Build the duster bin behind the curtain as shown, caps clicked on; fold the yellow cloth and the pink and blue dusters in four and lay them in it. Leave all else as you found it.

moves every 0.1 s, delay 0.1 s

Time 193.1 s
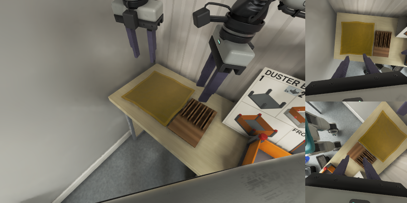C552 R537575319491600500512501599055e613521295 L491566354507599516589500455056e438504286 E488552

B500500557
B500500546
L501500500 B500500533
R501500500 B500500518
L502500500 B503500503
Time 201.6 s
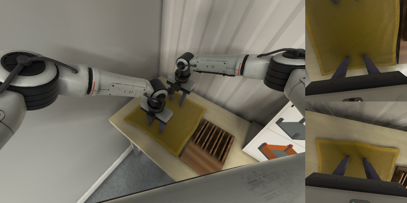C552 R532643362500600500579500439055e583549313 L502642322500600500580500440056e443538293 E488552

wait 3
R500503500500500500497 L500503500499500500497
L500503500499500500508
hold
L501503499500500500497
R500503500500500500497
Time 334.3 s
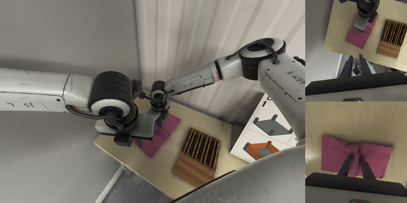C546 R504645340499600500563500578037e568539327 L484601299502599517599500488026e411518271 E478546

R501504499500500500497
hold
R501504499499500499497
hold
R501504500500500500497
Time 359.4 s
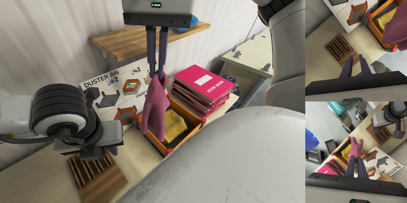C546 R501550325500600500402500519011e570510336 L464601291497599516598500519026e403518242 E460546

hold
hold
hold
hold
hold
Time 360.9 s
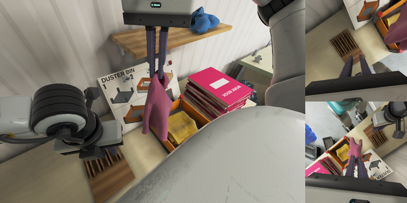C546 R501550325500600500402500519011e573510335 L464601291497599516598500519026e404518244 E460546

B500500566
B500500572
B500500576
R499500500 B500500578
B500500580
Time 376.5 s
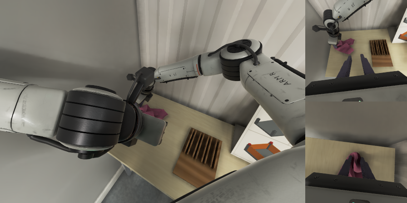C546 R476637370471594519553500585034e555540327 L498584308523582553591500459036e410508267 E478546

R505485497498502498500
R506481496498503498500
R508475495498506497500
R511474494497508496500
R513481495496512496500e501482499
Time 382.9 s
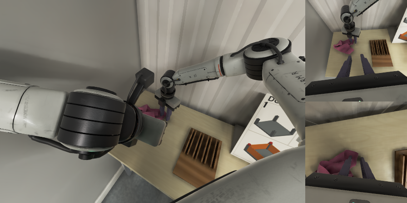C546 R516645360500600500567500426034e571538326 L498585308523582553591500459036e410509267 E478546

hold
R500501500
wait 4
R500501500499500500497
hold
hold
R500501500500500500496
R500501500500500500497
hold
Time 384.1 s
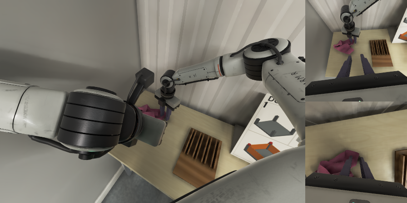C546 R516645360500600500567500426030e570539326 L498585308523582553591500459036e410509267 E478546

R501501500500500500497
hold
R500501500500500500497
hold
R500501499500500500497
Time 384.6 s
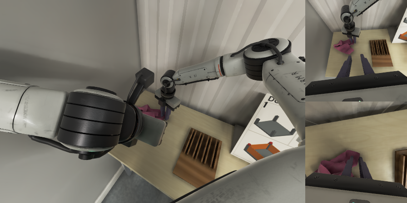C546 R516645360500600500567500426023e571538326 L498585308523582553591500459036e410509267 E478546

hold
R501501500500500500497
hold
R500501500499500499497
hold
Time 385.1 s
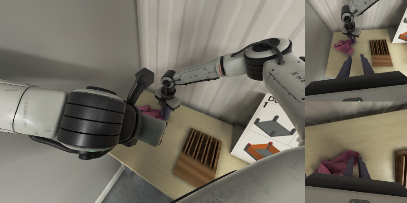C546 R516645360499600501567501426017e571538326 L498585308523582553591500459036e410509267 E478546

R500501500500500500497
R500502499
R500502499500500500497
hold
R500501500500500500497
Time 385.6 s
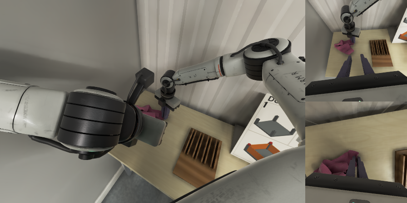C546 R516645360500600500567500426007e571538326 L498585308523582553591500459036e410509267 E478546

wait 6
R500502500
hold
hold
R500501500
hold
hold
hold
R500502500499500500497
hold
hold
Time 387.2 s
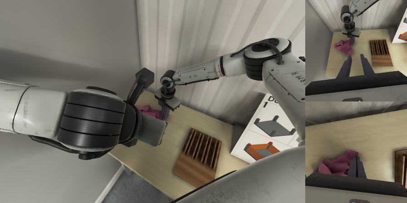C546 R516645360500600500567500426002e571539326 L498585308523582553591500459036e410509267 E478546

hold
hold
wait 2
R500497500
R500491500500499500500
R499484500500497500500
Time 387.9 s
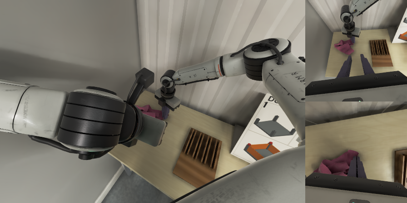C546 R516645359500600500567500426002e571538326 L498585308523582553591500459036e410509267 E478546

R498478500500496500500
R498473500500496500500
R499468500500496500500
R498466499500495500500
R498466499500495499500
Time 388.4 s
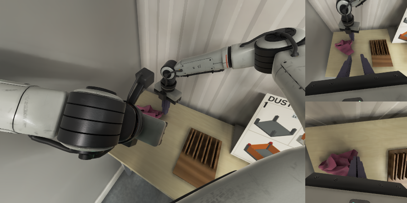C546 R515632359500600500572500430002e574532325 L498585308523582553591500459036e410509267 E478546

R499467499500495499500
R499467499500494500500
R499467499500494500500
R499467499500493499500e502483496
R500467500502491499500e504482495
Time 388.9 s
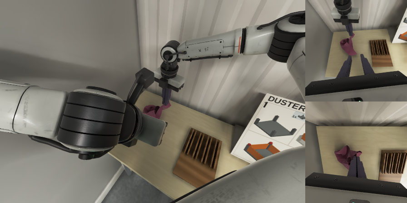C546 R514613359500600501578501438002e577524323 L498585308523582553591500459036e410509267 E478546

R501467499503490499500
R502466498503489499500
R502466498503487499500
R503467499504487498500
R503467499504487498500
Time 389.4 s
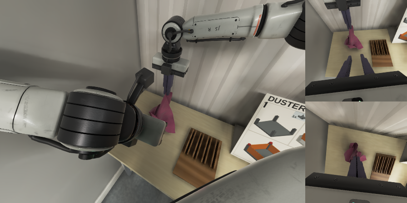C546 R515595358501600506589502455002e581515320 L498585308523582553591500459036e410509267 E478546

R502467498504487499500
R502467498504487499500
R503467498504487499500
R502467498504487499500e506487492
R502466499504487498500e504486492
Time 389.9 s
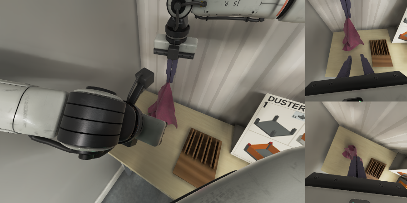C546 R517577357500599515598503478002e585509316 L498585308523582553591500459036e410509267 E478546

R502466499504487498500e504487492
R502467498505486499500
R503467498505486499500
R503468499505487500500
R503470499505487501500
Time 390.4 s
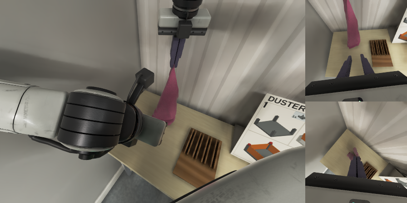C546 R518558356498597524600501504002e588502312 L498585308523582553591500459036e410509267 E478546

R503473499505487501500
R504476499506487502500
R505478499506487504500 L501499501501500499500
R505479499506487504500 L503497502502501499500
R505479499506488504500 L505495503504501498500
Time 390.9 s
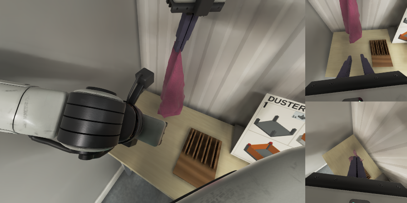C546 R520544356487594532596503529002e595502307 L498585308524581553591500459036e410509267 E478546

R504480499506488504500 L506494505505502497500
R504480499506487504500 L507493506506502497500
R505480499506487504500e515505490 L509492507507502496500
R505479499506488505500e515505489 L510491507508502496500
R505479498506488505500 L509491507508503496500
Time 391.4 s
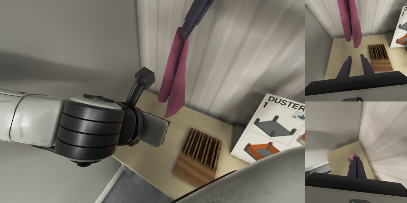C546 R522532355472588538586506551002e604505303 L502581311530574560590499456036e409510268 E478546

R504479498507487504500 L510491507508503496500
R504479499507487504500 L509491507508503495500
R505479498506488504500 L510491506508503495500
R505479498506488504500 L509491506508502496500e500507503
R504479497506487504500 L509491507508502496500e501504502
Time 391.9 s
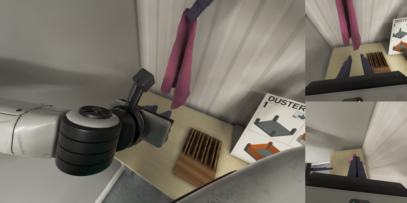C546 R525520354455580540571505570002e610509299 L507576315539562568587499451036e408514268 E478546

R505480498506488504500 L509491507508503496500e500508502
R504482498506489504500 L508492505507502496500
R503485498505491503500 L506493504505501497500
R502490498503493502500 L505495503504501498500
R501492499502495502500 L504496503503501498500
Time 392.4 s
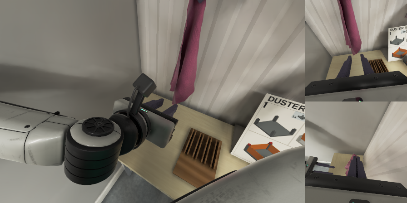C546 R527511353442572537554500584002e613512297 L511572318545550574585500448036e408518270 E478546

R501496500
hold
hold
hold
hold
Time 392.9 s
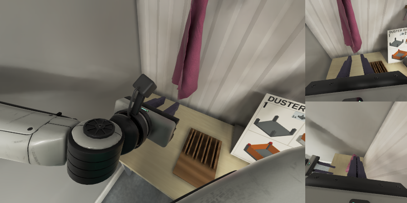C546 R528508353439571536550500586002e614512297 L512571319547547575585500447036e408520270 E478546

hold
hold
hold
hold
hold
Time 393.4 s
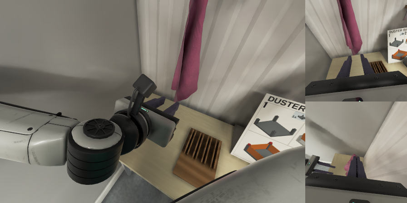C546 R528508353439571536551500586002e614512296 L512571319547547575585500447036e408520270 E478546

hold
hold
hold
hold
hold
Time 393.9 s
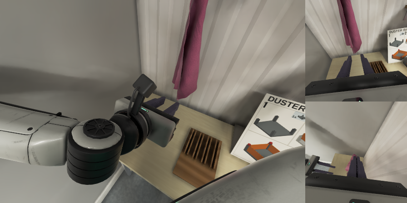C546 R528508353439571536551500586002e614512296 L512571319547547575585500447036e408520270 E478546

hold
hold
hold
hold
hold
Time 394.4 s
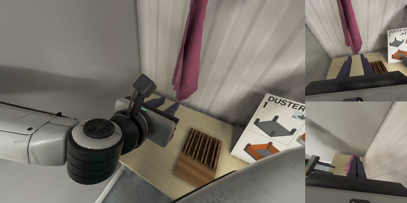C546 R528508353439571536551500586002e614512297 L512571319547547575585500447036e408520270 E478546

hold
hold
hold
hold
hold
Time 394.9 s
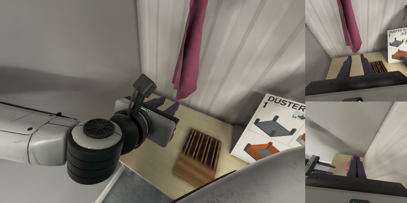C546 R528509353439571536551500586002e614512297 L512571319547547575585500447036e408520270 E478546

hold
hold
hold
hold
hold
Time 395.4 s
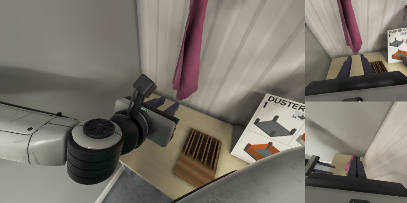C546 R528509353439571536551500586002e614512296 L512571319547547575585500447036e408520270 E478546

hold
hold
L500500501501501500497
L501499503
L501498505501501499500
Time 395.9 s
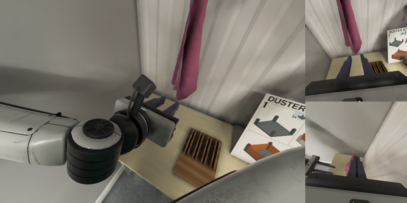C546 R528508353439571536551500586002e614512297 L512571319547547575584500446036e408520270 E478546

L502496507502502498500
L502495510502503498500
L503494514503503498500
L505492516504504498500e498504499
L505492516504504497500e496502498
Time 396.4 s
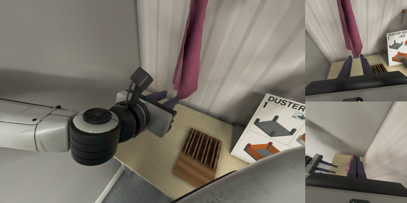C546 R528508353439571536551500586002e614512297 L514568325552542574582500443033e406522269 E478546

L504493516504504497500
L505495516503504498500
L507496516502505498500
L510499515502506498500e502511503
L510501514501505499500e502515504
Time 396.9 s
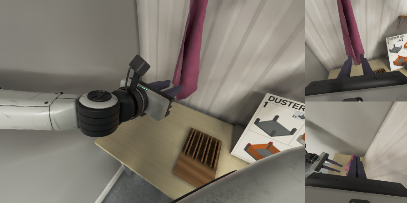C546 R528508353439571536551500586002e613512297 L517565333560536572577500436033e405523269 E478546

L509501512501504500500e503514504
L507501510501504500500e503511503
L505501507501503499500e500508501
L503500505500502499500e501507501
L502500503
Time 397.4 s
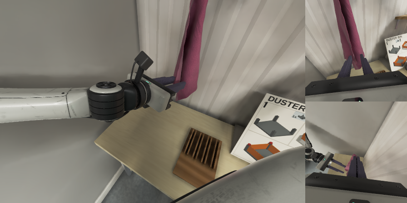C546 R528508353439571536551500586002e613512297 L521566339565534568572500430033e406529271 E478546

L501500501
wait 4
L500500500500500500493
hold
hold
hold
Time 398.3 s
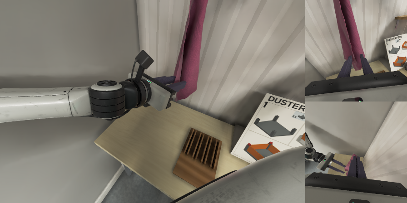C546 R528508353439571536551500586002e613512297 L521566339566534567572500430033e407531271 E478546

L500500500500500500493
L500500500500500500493
L500500500500500500493
L500500500500500500493
L500500500500500500494
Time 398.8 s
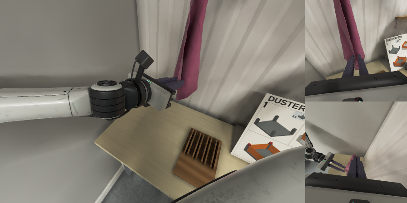C546 R528508353439571536551500586002e613512297 L521566340566534567572500430016e407531271 E478546

L500500500500500500496
L500500500500500500497
hold
L500500500500500500497
hold
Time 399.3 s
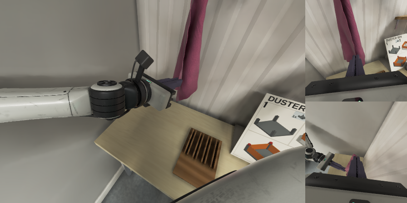C546 R528508353439571536551500586002e613512297 L521566340566534567572500430002e407531271 E478546

hold
hold
R500502500500500499500 L498499497499500501500
R500505501499500498500 L497499495497499503500
R501509501498500497500 L496499492495499504500
R502511502498500496500 L495498489494499506500
